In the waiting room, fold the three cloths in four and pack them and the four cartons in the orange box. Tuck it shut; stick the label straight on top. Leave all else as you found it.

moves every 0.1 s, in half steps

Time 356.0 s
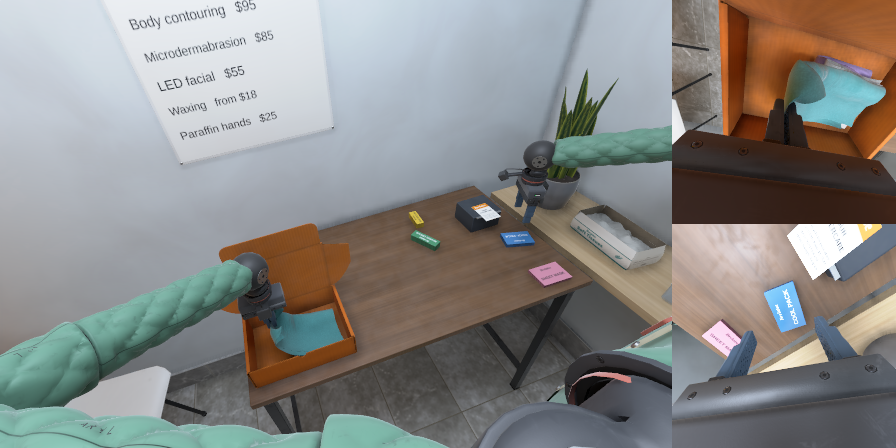C540 R635685461500600500512500599076e736593394 L433689371500600500595500531003e394576265

L492500494
hold
hold
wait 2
L506494500
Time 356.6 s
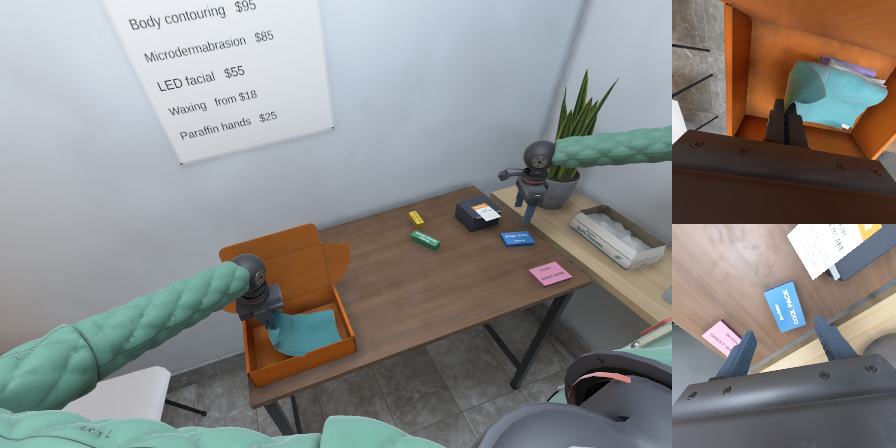C540 R635685461500600500512500599076e736593394 L432689371500600500595500530003e394576264

L513492502
L521490505
L530490507501498502500
L536492507
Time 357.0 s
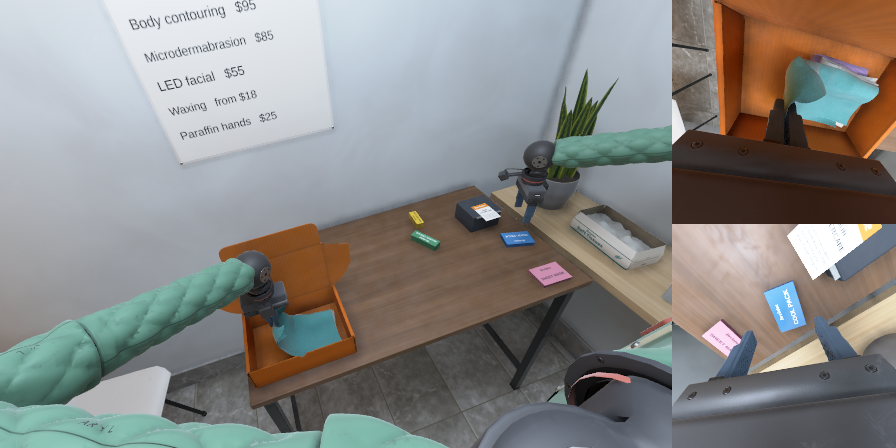C540 R635685461500600500512500599076e736593394 L436687372500600500595500531003e394576267

L539494508
L539496508e504498541
L539498508e506498542
L538500506e504500541
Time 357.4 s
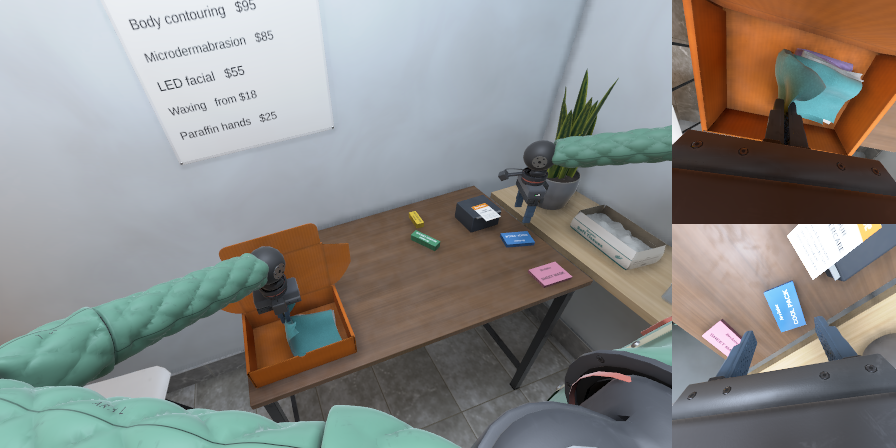C540 R635685462500600500512500599076e736593394 L443687374499600500595501531003e395575272

L540502505
L538504506
L538508506
L535516505
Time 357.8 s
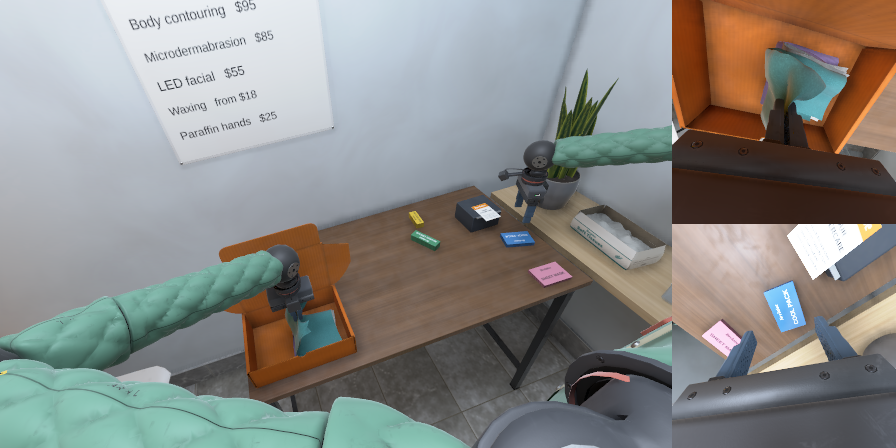C540 R635685462500600500512500599076e736593394 L452688376499600500595501531003e396576278

L534522505
L529526505
L527528503
L524528502e510514541
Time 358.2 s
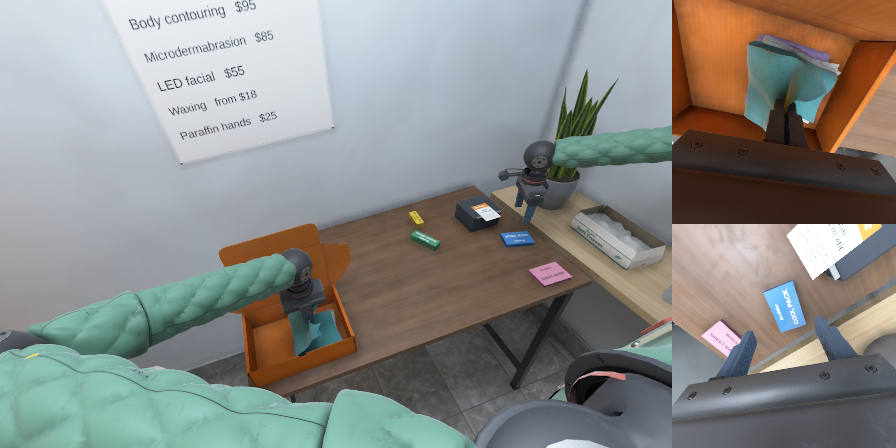C540 R635685462500600500512500599076e736593394 L458694377499600500595501531003e397579284

L522528503e509512539
L518530502e511518538
L515528501e509518533
L511522501
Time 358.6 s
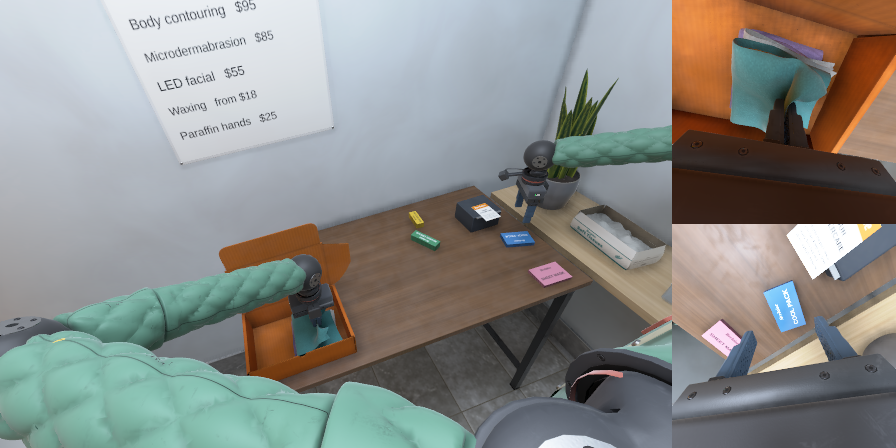C540 R635685462500600500512500599076e736593394 L463700378499600500595501531003e399581289

L506516500
L502506499
hold
hold
hold
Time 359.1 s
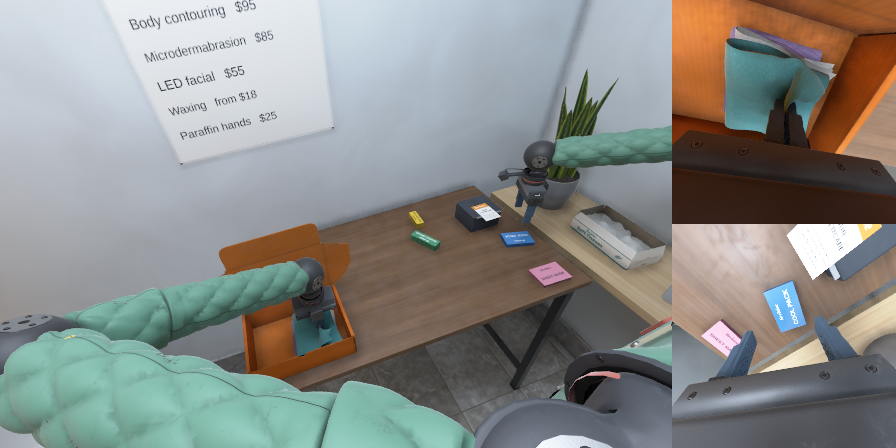C540 R635685462500600500512500599076e736593394 L463703378499600500595501531003e399583291

L501504496499500498505
L503510497499500498521
L510508499
L518502502502502499525
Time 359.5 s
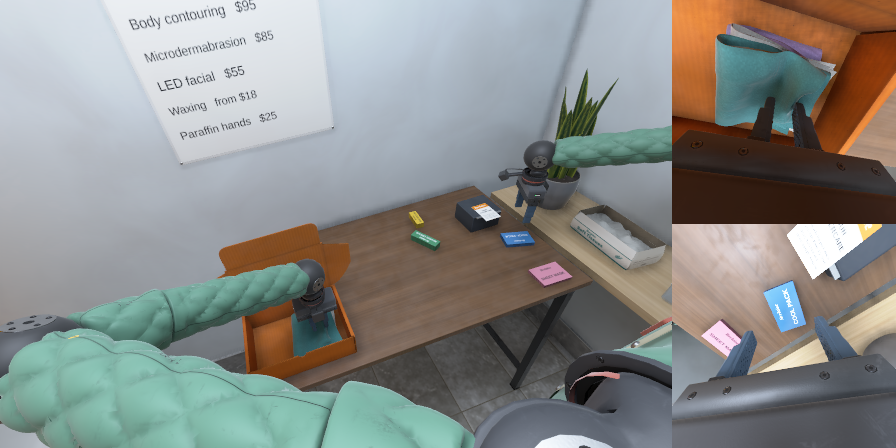C540 R635685462500600500512500599076e736593394 L464705378500600500595500531024e399584292

L520498504
L521496505500500500505
L514492504
L506488500
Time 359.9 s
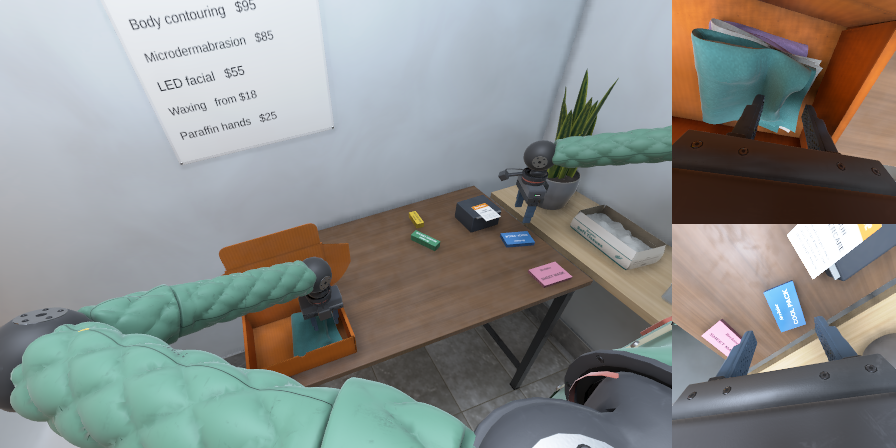C540 R635685462500600500512500599076e736593394 L468704380500600500595500531050e400585294

L501478497
L501470497
L501464497e503486508
L501462497e502484506
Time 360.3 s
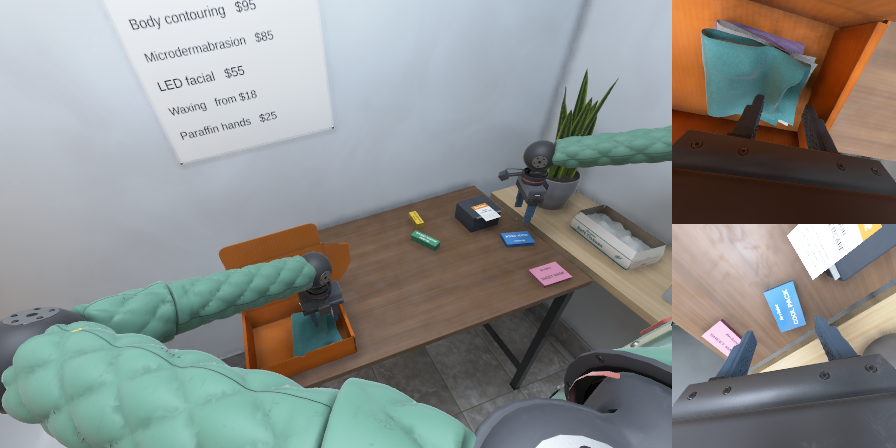C540 R635685461500600500512500599076e736593394 L469699380500600500595500531050e400582293

L499468498e502488506
L499478496e502494506
L499488496e503500508
Le503502509
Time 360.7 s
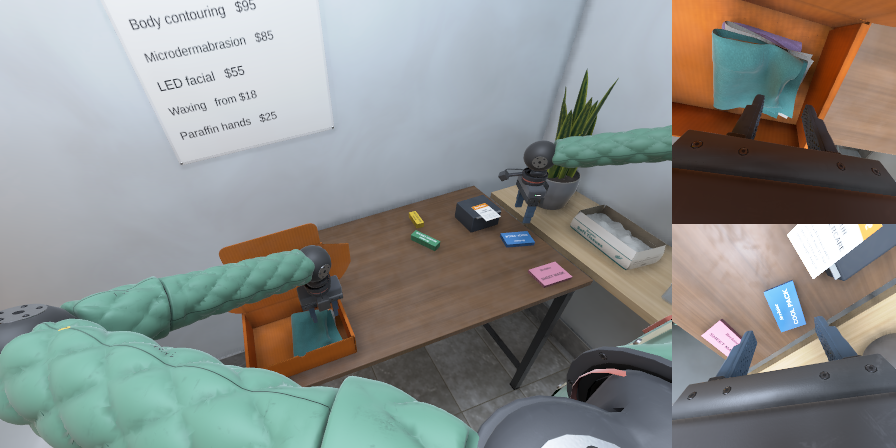C540 R635685461500600500512500599076e736592394 L469694380500600500595500531050e399580292

hold
hold
L496482495
L493464492
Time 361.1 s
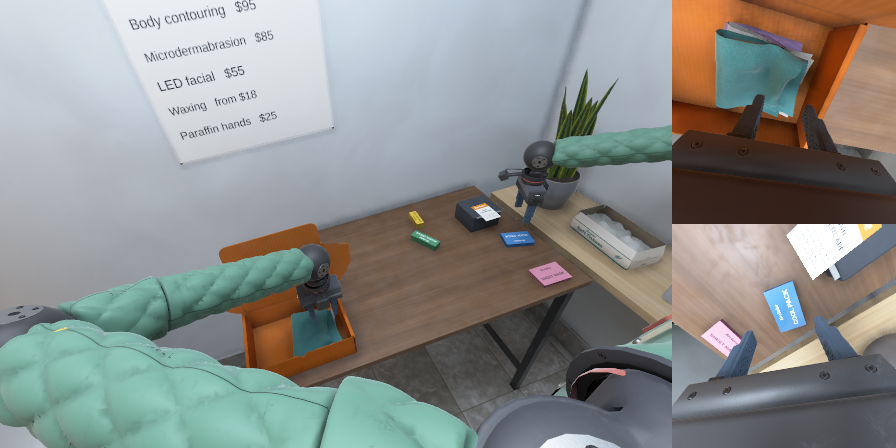C540 R635685462500600500512500599076e736592394 L468692379500600500595500531050e399579291

L485448488
L477440483
Re489504510 L464440476e489474457
L454446471e489474449
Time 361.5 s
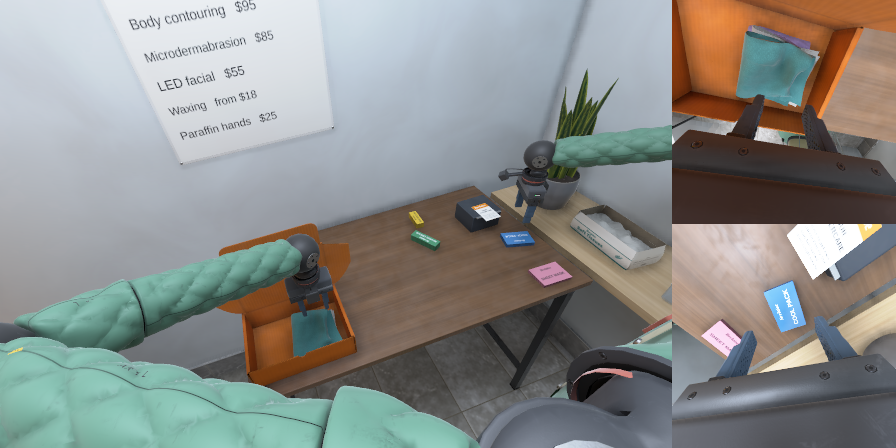C540 R635685462500600500512500599076e736592394 L463681376500600500595500531050e397574283

L440454466500500500500e490482440
L429460461e488488430
Re490504508 L424468459e494490428
L420474460
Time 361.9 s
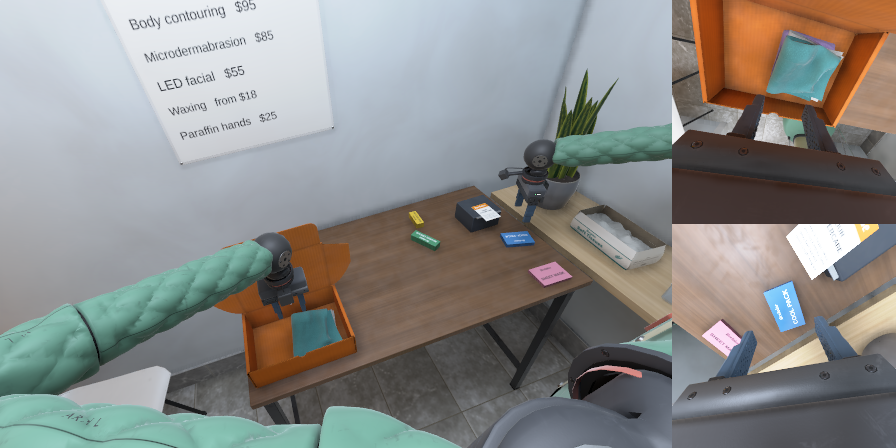C540 R635685461500600500512500599076e736591394 L448673369500600500595500531050e394570266

L420486460
L422482465
L422488464
L424490465e501502449
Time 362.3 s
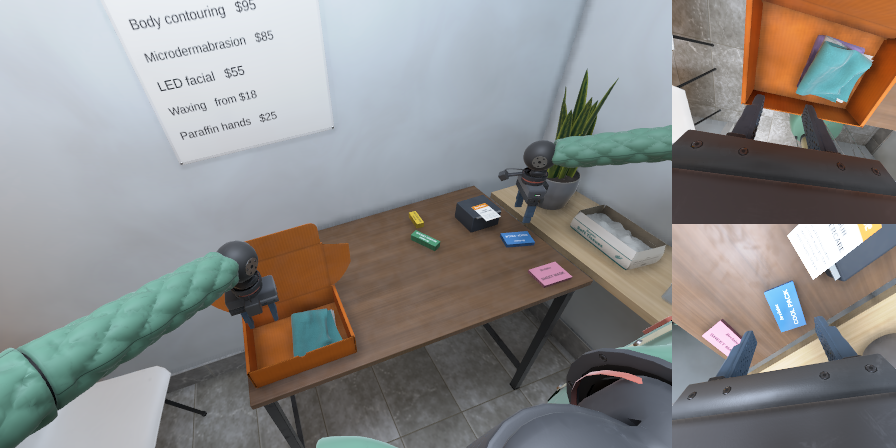C540 R635685461500600500512500599076e736593394 L432671362501600500595499531050e393572250

Re492504507 L427492466e505498460
L432492469
L449492475
L462498481
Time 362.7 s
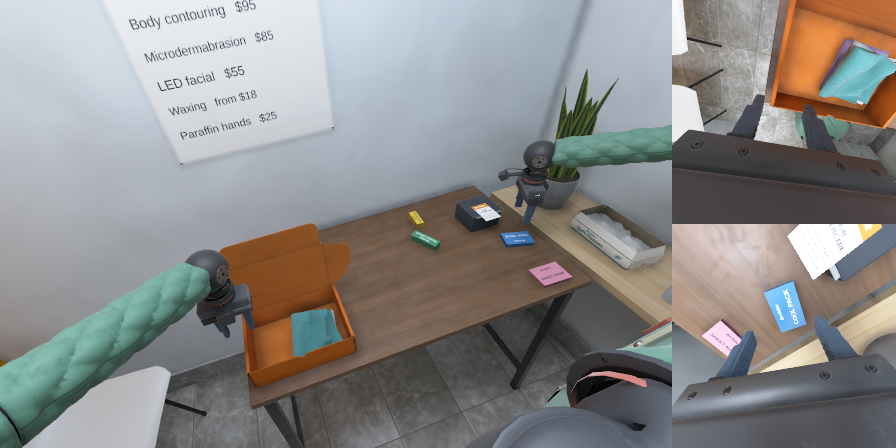C540 R635685461500600500512500599076e736593394 L419670356501600500595499531050e394572240

L480496490
hold
hold
hold
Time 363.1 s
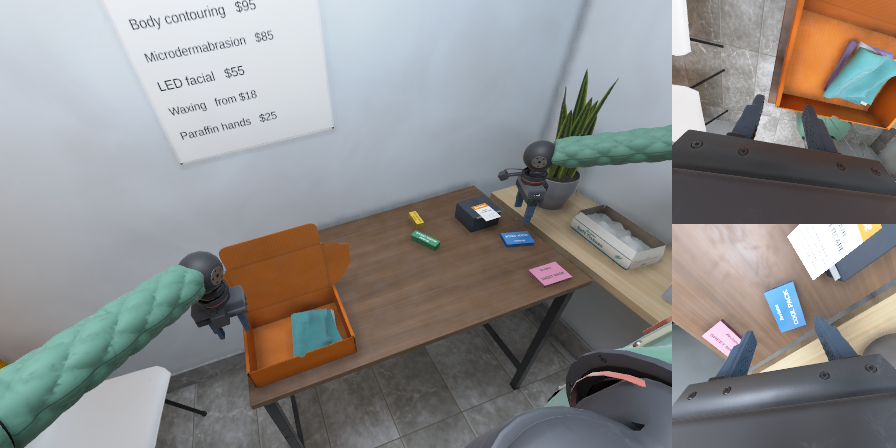C540 R635685461500600500512500599076e736593394 L417670356500600500595500531050e394572238

hold
hold
L504496499
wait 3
R504506499500498500500
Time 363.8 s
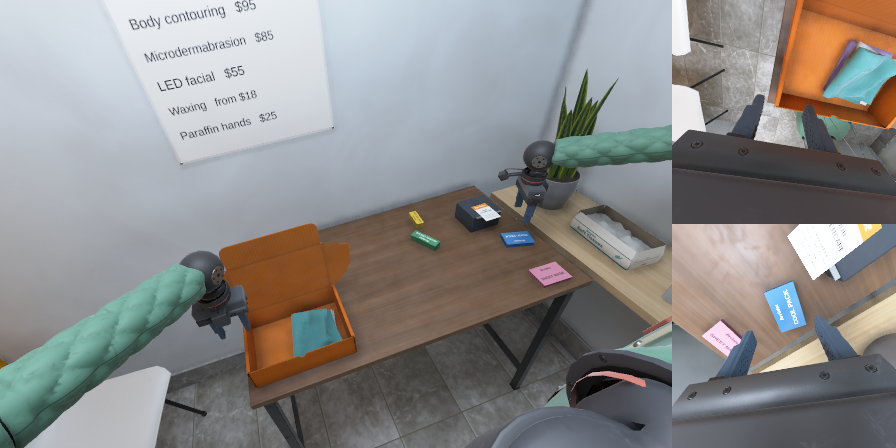C540 R635685461500600500512500599076e736593394 L418670356500600500595500531050e394572238

R506518500500496500500
R511532501500492500500
R513542500502490499500
R513550500502490499500
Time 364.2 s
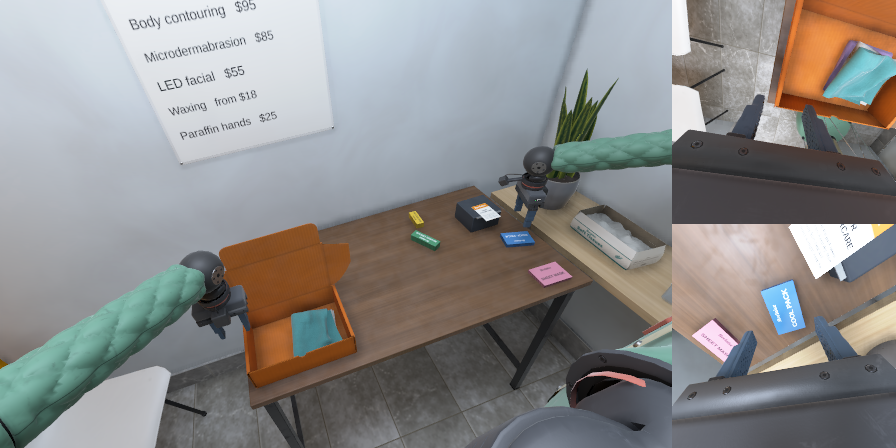C540 R636691462500600500507500600076e736594394 L418670356500600500595500531050e394572238

R510556499501488502500
R506556500501490502500
R504556499500490500500
R502552499
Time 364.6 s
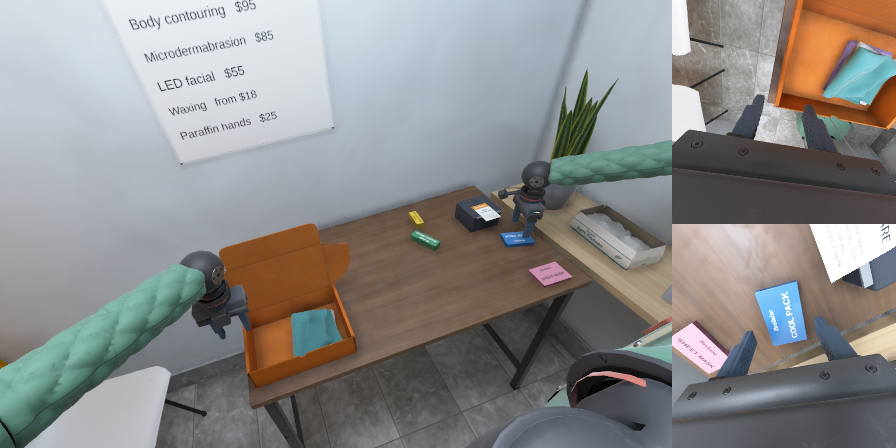C540 R638703462500600500500500600076e734599395 L418670356500600500595500531050e394572238

R502546499e478516516
R501536497
R502524499
R501512497
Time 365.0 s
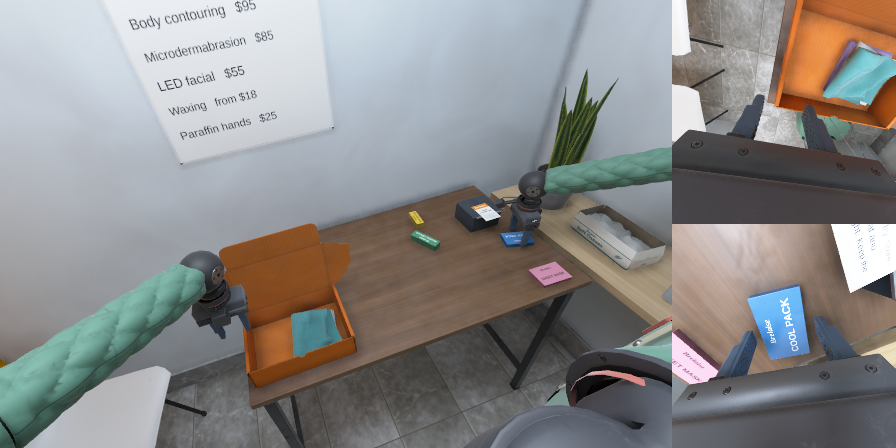C540 R638712462500600500499500600076e732601397 L418670356500600500595500531050e394572238

R501502497
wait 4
R502498499
hold
hold
R502496499
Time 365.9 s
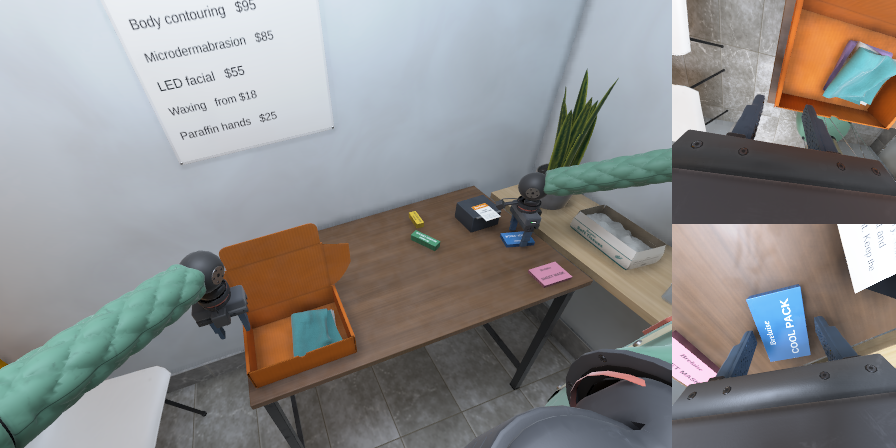C540 R638712462500600500499500600076e731601397 L418670356500600500595500531050e394572238

hold
hold
R499510498501500502494
R499518496
R499516496
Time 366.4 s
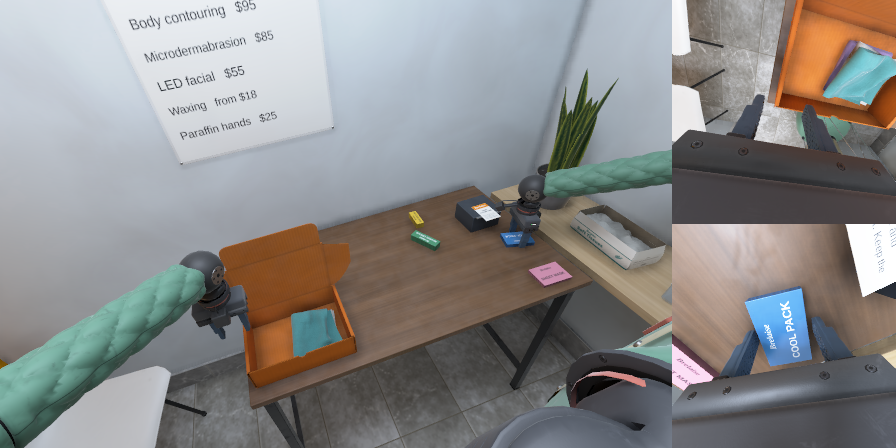C540 R638715462499600500499500600070e731602397 L418670356500600500595500531050e394572238

hold
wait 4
R502498499500500500497
R502498499500500500496
hold
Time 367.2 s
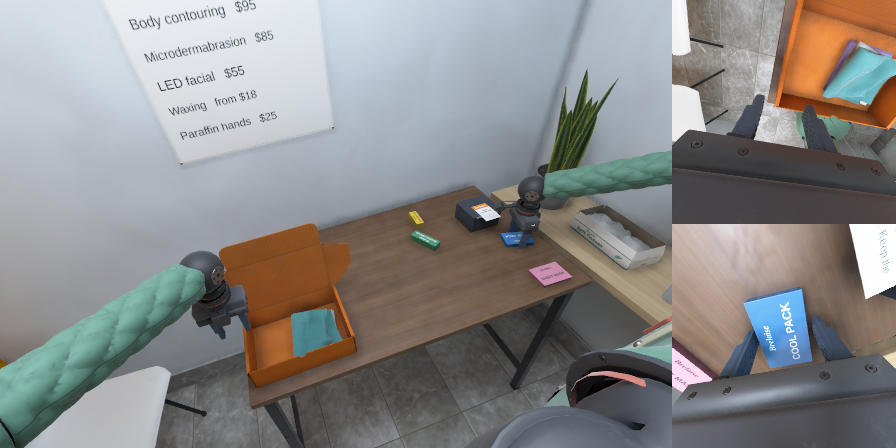C540 R638715462500600500499500600066e731603397 L418670356500600500595500531050e394572238

R501498497500500500497
hold
R501496497500500500497
hold
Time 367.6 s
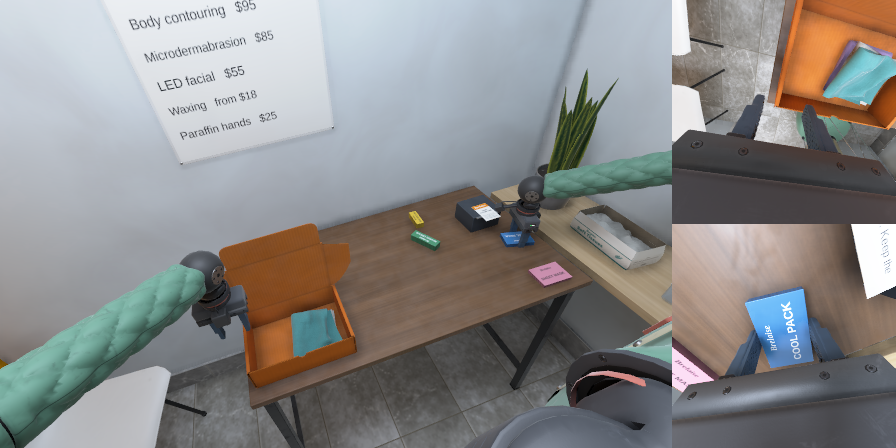C540 R638715462500600500499500600060e731603397 L418670356500600500595500531050e394572238

R502498499500500500497
R502498499
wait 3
R499490496
R496480495
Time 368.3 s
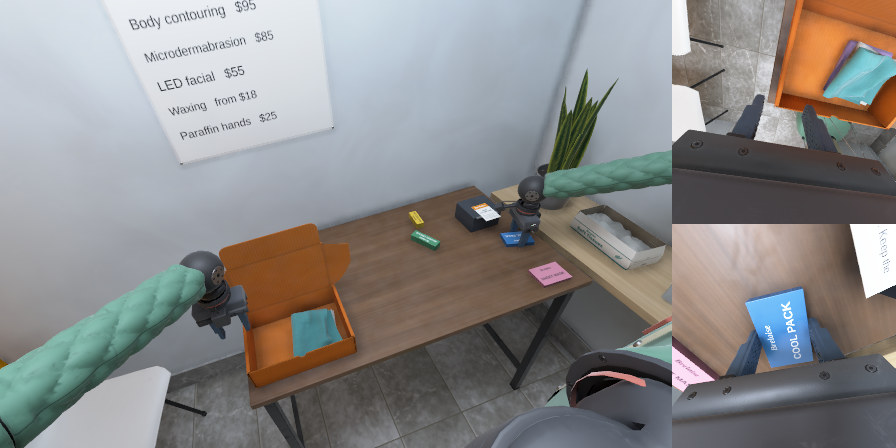C540 R638715462500600500499500600059e731602397 L418670356500600500595500531050e394572238

R491466493
R489456491
R488448489 L501498497
R488446489500502500500
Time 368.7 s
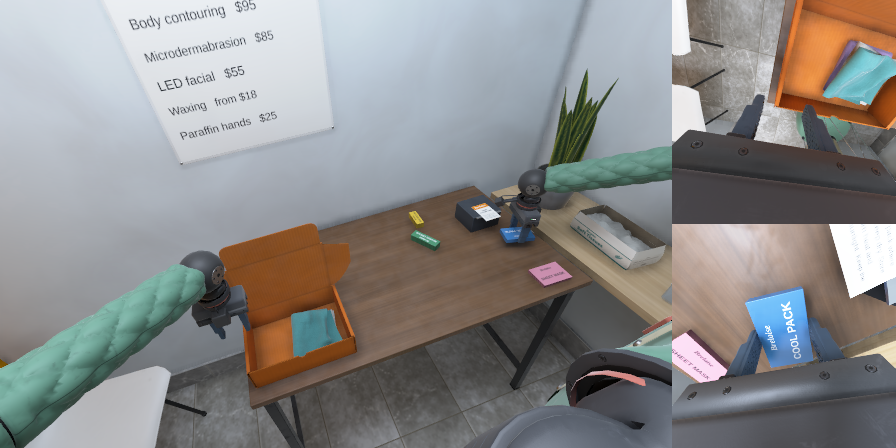C540 R636707460500600500499500600059e732600396 L418670356500600500595500531050e394572238

R487448487
R488452489
R490462491
R494472494
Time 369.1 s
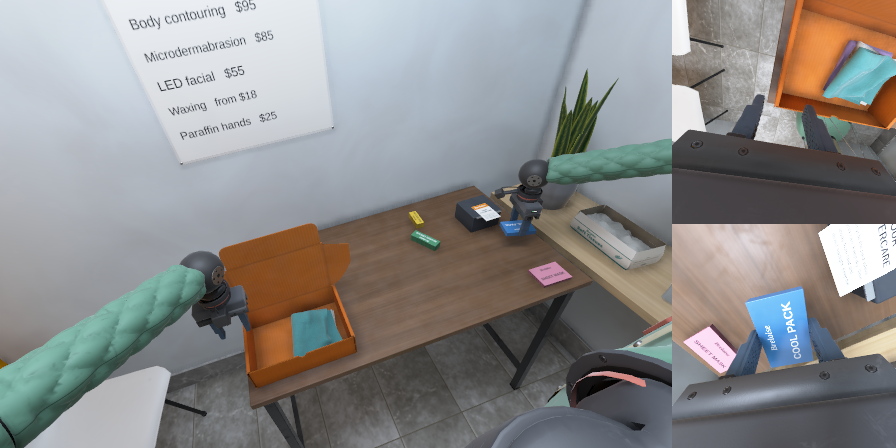C540 R633698459500600500500500600059e734598395 L418670356500600500595500531050e394572238

R499486496
hold
hold
hold
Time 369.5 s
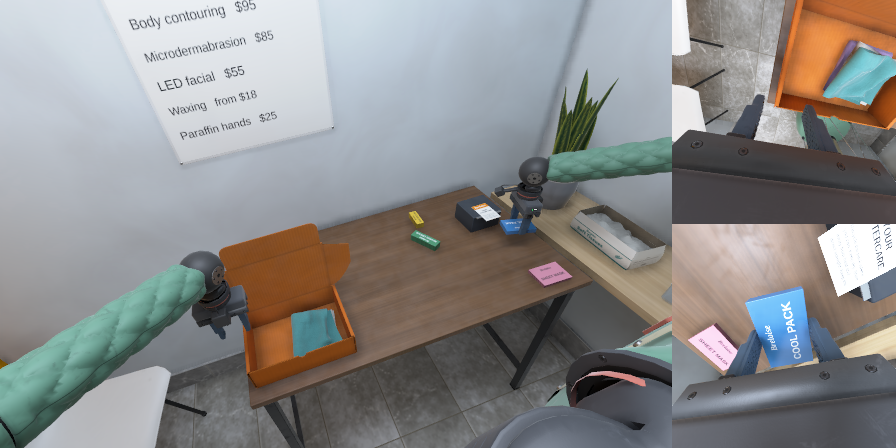C540 R633696458500600500500500600059e734597395 L418670356500600500595500531050e394572238

B500503500
B500514500
R499496496 B500527500
B500538499
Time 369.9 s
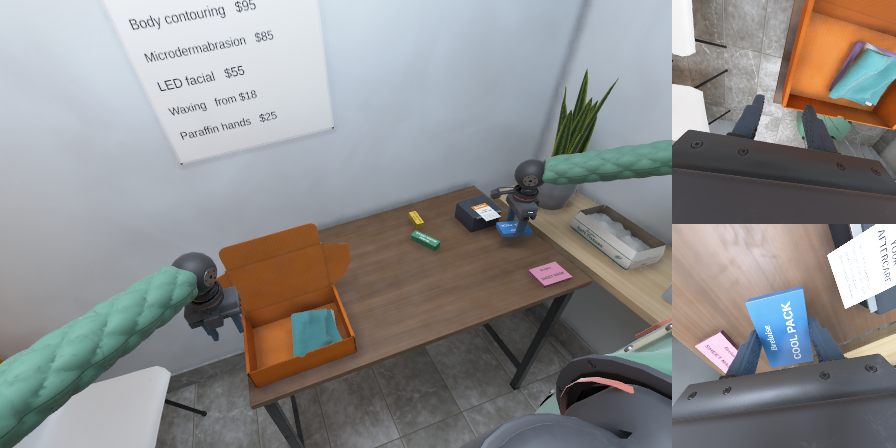C540 R627697456499600500500500600059e729597393 L412669353500600500595500530050e389572236

R489490493501500497500 B500545499
B500545500
R502498499 B500540500
B500530500
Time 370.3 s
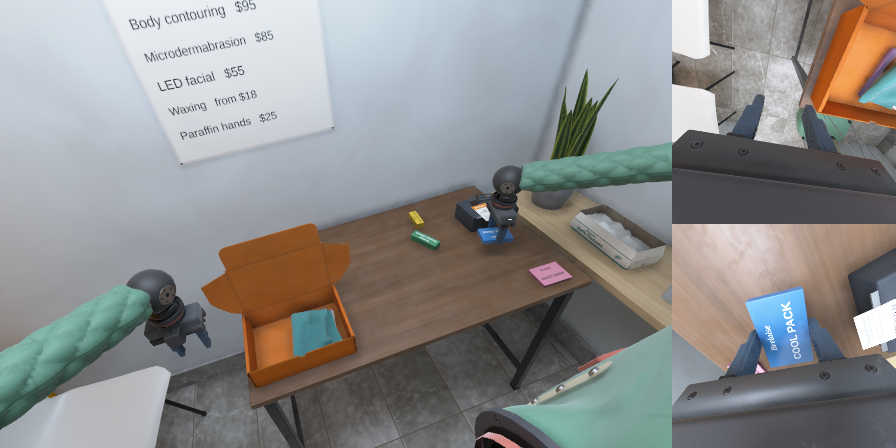C540 R609695448501600500500500600059e713597386 L394671346501600500595499530050e373572229

B500516500
hold
hold
hold
